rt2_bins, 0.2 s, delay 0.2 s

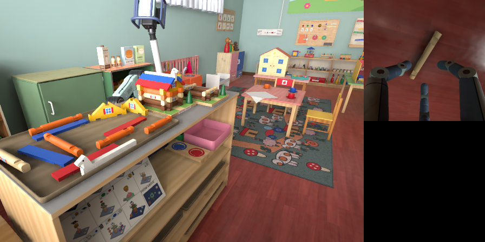R 373 131 132, 1 0 -100, 96 -29 1, 62, tips 0 -39 147, 34 19 147, -33 19 147. Base. Camera 1257 1257 1197, -77 -49 -40, -54 84 1

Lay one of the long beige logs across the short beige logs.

0 130 125 108 128 128 128 144 128 128 128 128 128 128 128 128 128 128 128 128
